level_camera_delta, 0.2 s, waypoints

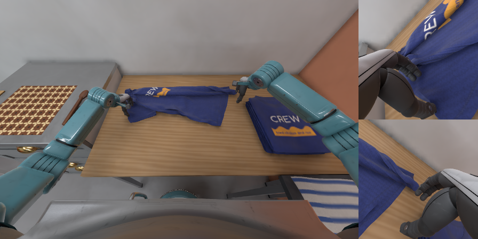R 306 436 457, 1 100 1, 26 -1 97, 61, tips 15 9 124, 21 85 126, 4 84 126. L -284 525 439, 0 100 0, 0 0 -100, 60, tips 15 -9 124, 21 -84 125, 4 -84 125. Base. Head 0 55. Camera 1353, 0 82 57, 100 0 0

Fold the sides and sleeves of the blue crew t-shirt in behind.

R500500501500500500501t500500500i500500500m500501500 L510506500502500500501i500500500m500500500 B500500500
